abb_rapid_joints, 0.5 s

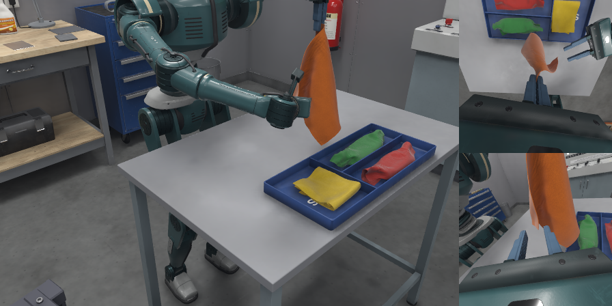R joints 77 17 -87 40 -24 96 -101, 517 -33 218, -51 82 -25, 85 53 -1, 34. L joints 136 17 -123 77 -44 87 35, 489 96 395, 1 -1 -100, -19 -98 1, 2. Torso joints 467. Base. Camera 1197 -885 665, -65 58 -49, 68 74 -2
T_ROB_R: MoveAbsJ [76.9,17.2,-86.6,40.1,-23.7,95.8,-101.0], vmax, fine, tool0;
T_ROB_R: g_MoveTo 33.8;
T_ROB_L: MoveAbsJ [136.2,16.9,-123.2,77.0,-44.2,86.5,35.0], vmax, fine, tool0;
T_ROB_L: g_MoveTo 2.0;
Set_torso [466.9];
Set_base [0.0,0.0,0.0];

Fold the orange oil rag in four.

T_ROB_R: MoveAbsJ [75.9,17.3,-86.5,44.6,-24.2,91.9,-100.1], vmax, fine, tool0;
T_ROB_L: g_MoveTo 0.0;
Set_base [-0.1,-0.1,0.0];
